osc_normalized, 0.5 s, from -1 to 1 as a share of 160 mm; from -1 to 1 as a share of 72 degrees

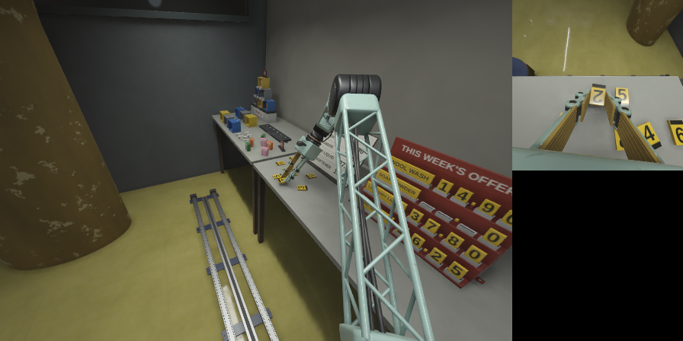R 880 -367 47, 8 54 -84, 99 -15 0, 38. Base. Head -23 32. Camera 62 175 689, 78 -33 -53, -39 -92 0

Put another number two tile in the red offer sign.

[-0.573, -0.230, 0.347, -0.219, 0.013, 0.014, 0.58, 0.000, 0.000, 0.000, 0.000, 0.000]
